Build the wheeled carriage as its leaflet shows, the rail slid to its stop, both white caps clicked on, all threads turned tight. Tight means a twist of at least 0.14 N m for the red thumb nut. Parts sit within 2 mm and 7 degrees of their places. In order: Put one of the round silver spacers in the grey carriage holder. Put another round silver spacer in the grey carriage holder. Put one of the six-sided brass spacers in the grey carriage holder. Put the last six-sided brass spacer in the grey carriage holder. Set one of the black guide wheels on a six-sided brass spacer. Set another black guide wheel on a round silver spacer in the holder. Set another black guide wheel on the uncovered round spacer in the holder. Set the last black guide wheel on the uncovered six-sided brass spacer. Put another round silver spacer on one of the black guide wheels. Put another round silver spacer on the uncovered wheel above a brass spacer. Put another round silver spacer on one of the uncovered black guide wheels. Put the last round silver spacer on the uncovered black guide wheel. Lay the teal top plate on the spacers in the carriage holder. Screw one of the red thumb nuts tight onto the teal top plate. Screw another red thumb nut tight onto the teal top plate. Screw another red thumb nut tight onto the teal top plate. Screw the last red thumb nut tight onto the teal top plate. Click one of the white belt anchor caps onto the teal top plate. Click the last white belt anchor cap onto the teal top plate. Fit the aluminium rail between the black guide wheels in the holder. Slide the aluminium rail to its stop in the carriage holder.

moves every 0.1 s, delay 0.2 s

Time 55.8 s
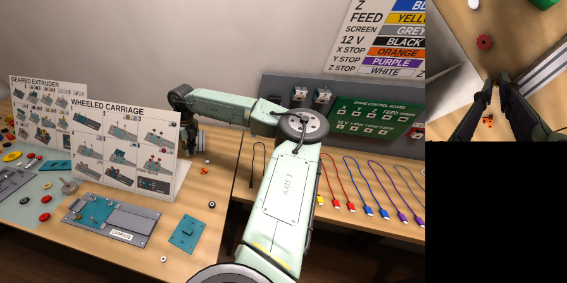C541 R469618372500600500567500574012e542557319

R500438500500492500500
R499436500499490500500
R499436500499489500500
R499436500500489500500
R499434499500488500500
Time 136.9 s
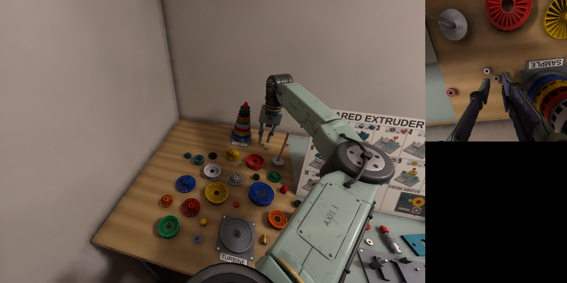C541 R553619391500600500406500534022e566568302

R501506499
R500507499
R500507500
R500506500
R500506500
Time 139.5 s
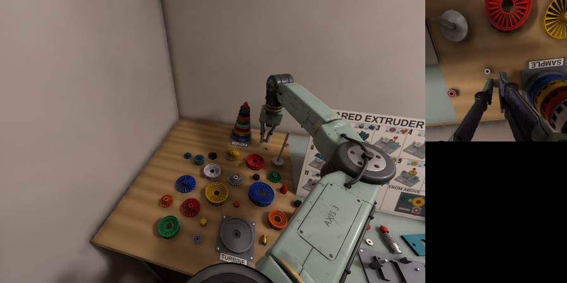C541 R553613391500600500407500537010e566564302

R502436492500510500500
R503437488500511500500
R506439479500512500500
R509447470499513500500
R513462457499514500500
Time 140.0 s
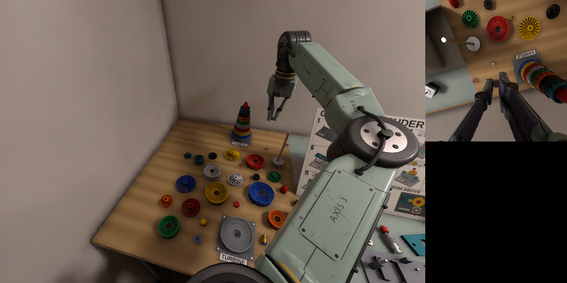C541 R555581385500600501416500554010e563548299

R515479446500514501500
R519494439500514501500
R521501438499515501500
R524506438499516501500
R526508440499516501500e519501438
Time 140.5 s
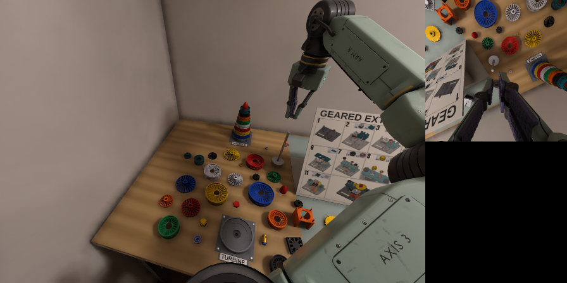C541 R563570359500600501432499573010e575542275

R529510440499516501500
R531511444499516501500
R535514446499516500500
R538515448499516500500
R541516449499517501500
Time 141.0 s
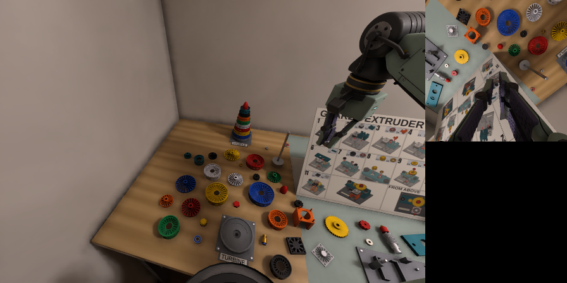C541 R578575329500600501455499589010e582545244

R542515453499516501500
R545515455499516500500
R547514458500515500500e494506465
R549514461500514500500e490495470
R552514463499514500500e491494478
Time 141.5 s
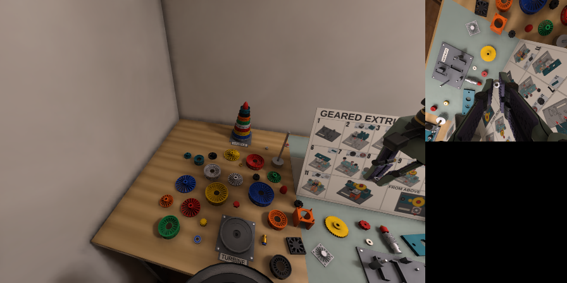C541 R601583305500600501482499598010e582551221

R555514465499514499500
R556514469500513499500
R557513472500512499500
R559513474500512500500
R559513477500511499500
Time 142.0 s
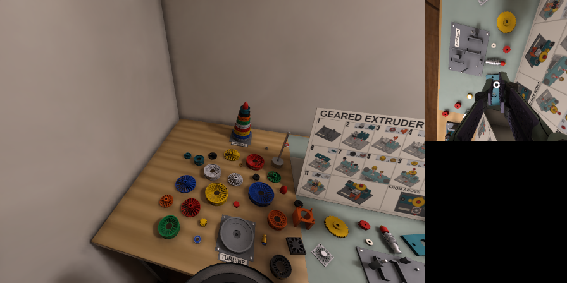C541 R629590288499600501506499600010e580552215

R559514479500510499500
R554515482499508499500
R548516485499506499500
R533515491
R520514495500501498500
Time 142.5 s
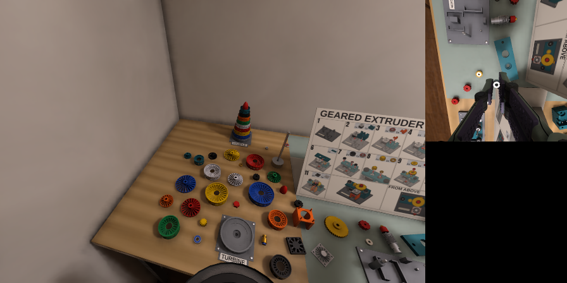C541 R657597277498600500523500597010e585557227

R509509499
hold
hold
hold
hold
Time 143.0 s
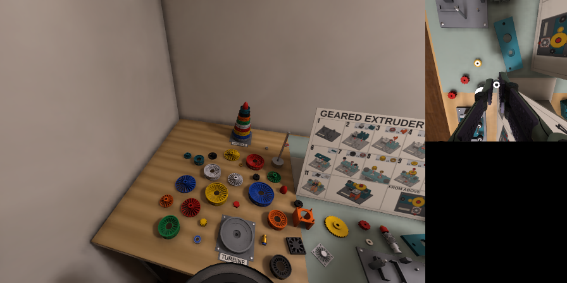C541 R662601275500600500524500597010e586559230

hold
B500499500
B498494500
B496487500
B494479500
B492472500
B490467500
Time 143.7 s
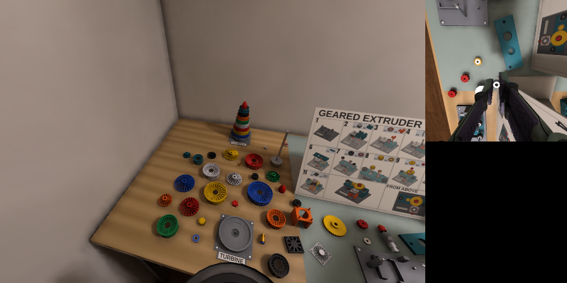C541 R662601276500600500524500597010e587559230

B489463501
B488460501
B487458501
B487458500
B488458500
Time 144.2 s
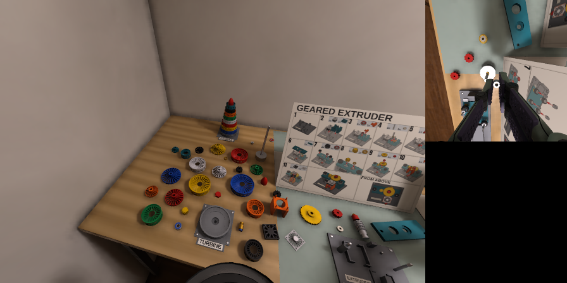C541 R662601276500600500524500597010e588559229

B489460500
B489463500
B490467500
B492473501
B494479501
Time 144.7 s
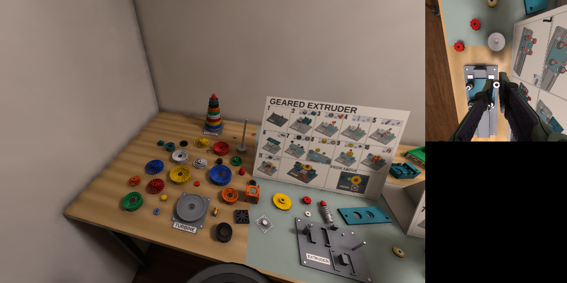C541 R662601276500600500524500597010e587559229

B496486500
hold
hold
hold
hold
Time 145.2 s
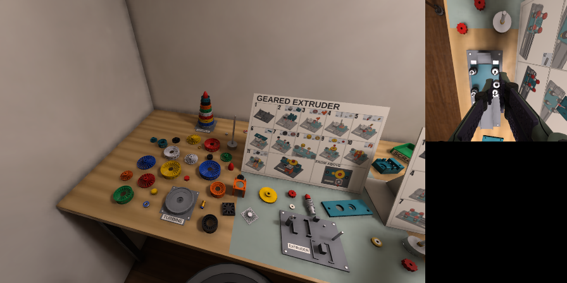C541 R662601276500600500524500597010e586559231

hold
R500505499
R500510499
R501518498
R501522498
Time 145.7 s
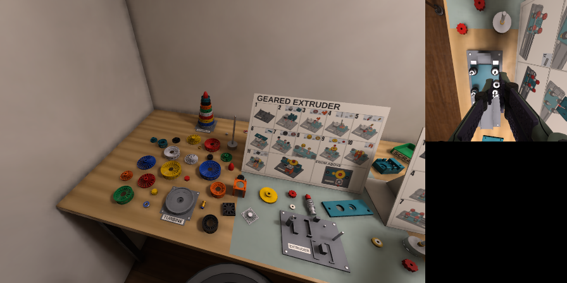C541 R662602275500600500524500597010e586560230

R500521498
R500515499
R500508500
hold
hold
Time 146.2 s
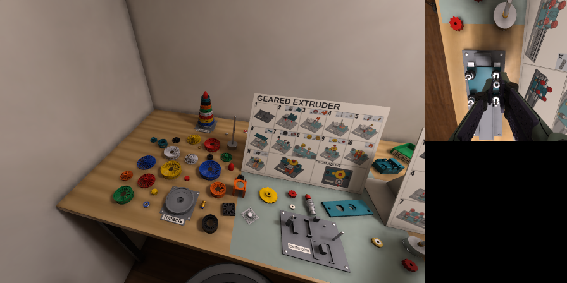C541 R662611275500600500524500597010e587564227

hold
R500500500
R498501500
R498502500
R499504499
R500506499
R500507500
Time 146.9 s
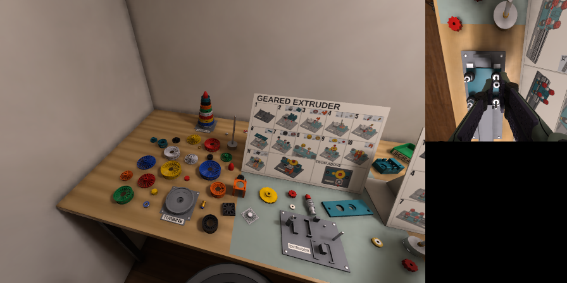C541 R662612275500600500524500597010e587564226

R500506500
R500506500
R500506500
R500506500
R500506500
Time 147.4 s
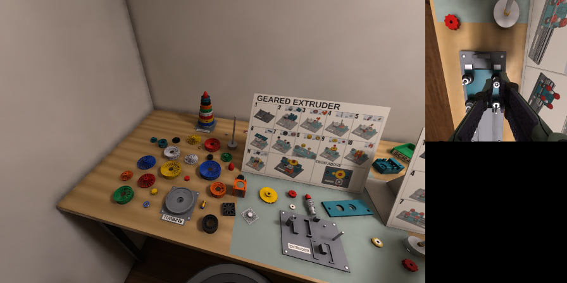C541 R662615275500600500524500597010e587566226

R500506500
R500505500
hold
hold
R500501500500500500508
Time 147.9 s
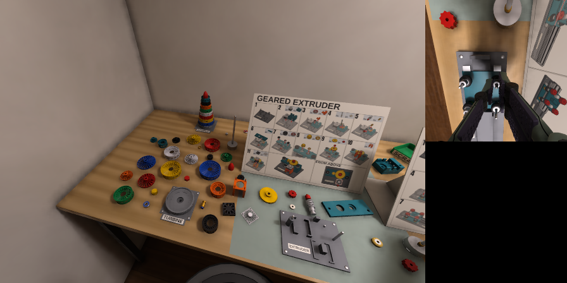C541 R662618275500600500524500597010e587567225

hold
hold
hold
R500498500
R500493500
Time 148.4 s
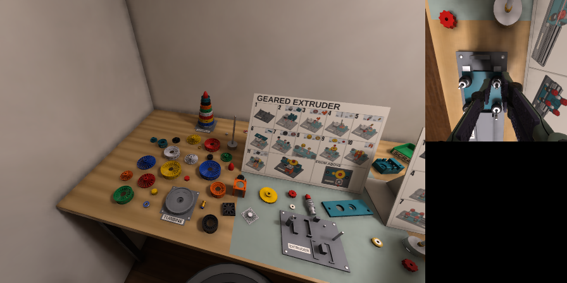C541 R662618275500600500524500597018e587567225

R500487500500500500507
R500477500
R500469500
R500463500
R500464500
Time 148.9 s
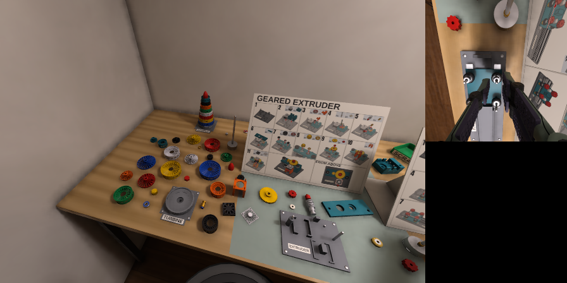C541 R662609275500600500524500597025e586563227

R500472500
R500482500
R500491500
hold
hold
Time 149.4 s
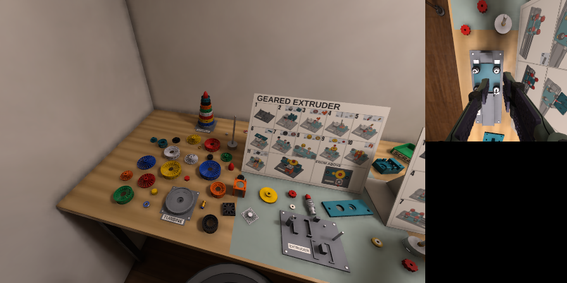C541 R662597275500600500524500597025e586557231

hold
B501502500
B502507500
B503513500
B505520500
B506527500
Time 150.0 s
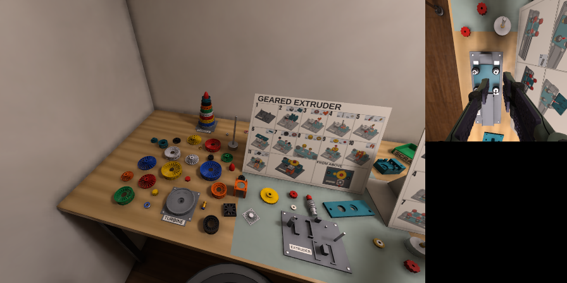C541 R662597275500600500524500597025e585557231

B508532500
B509537500
B510540500
B510542500
B511542500
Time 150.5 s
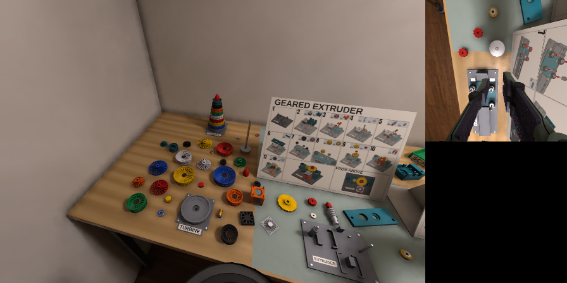C541 R662597275500600500524500597025e586557231

B511541500
B510540500
B509537499
B508532499
B506527500
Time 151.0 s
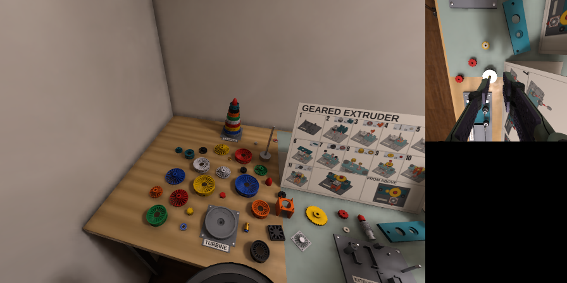C541 R662597275500600500524500597025e586557231

B505521500
B503514500
B502507500
hold
hold
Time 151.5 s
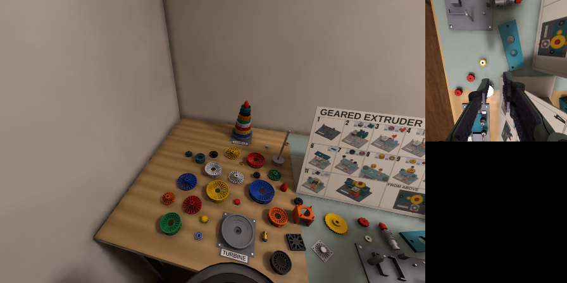C541 R662597275500600500524500597025e586557231

hold
hold
R492498502
R482497504
R467493508
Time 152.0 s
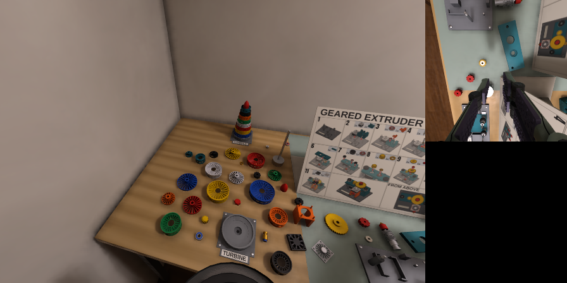C541 R661597275500600500524500597025e585557230

R455491511
R444489514
R439488516500499501500
R436487519
R436487521
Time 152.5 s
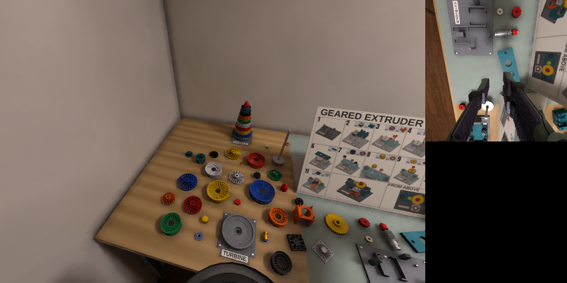C541 R638592281501600500523500597025e580553214

R437487523500499501500
R440487525
R441486529
R443486533500499502500
R446486538
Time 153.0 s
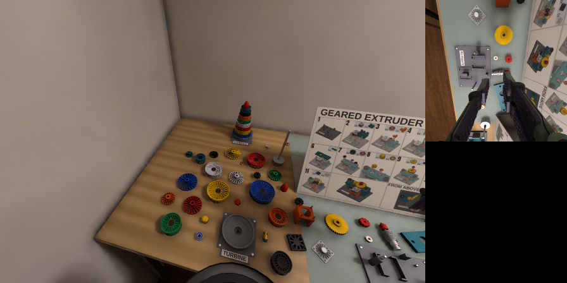C541 R606585293502600500522500598025e577547210

R448486543500499501500e509494533
R452485547500499501500e513500543
R457486550e512501550
R461486554501499501500e508497556
R465486556501499500500e502492558
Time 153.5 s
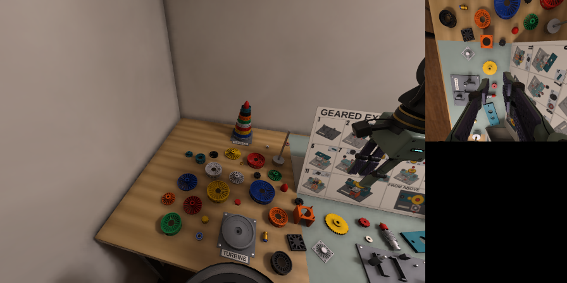C541 R581578315500600500520500598025e581544228

R470488558500499500500e496488559
R473490561500498500500
R478493563
R481494565501499500500
R485497565
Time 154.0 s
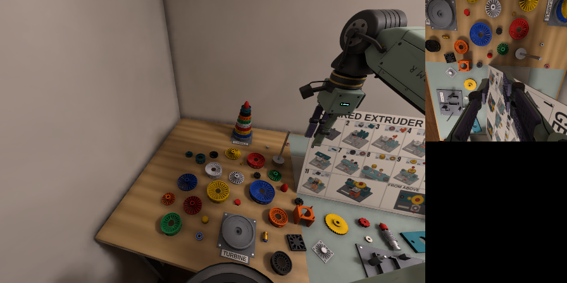C541 R565573345500600499518501598025e578539260

R489501564501499500500
R491511562
R493525558502499499500
R495543545
R498556532501499499500
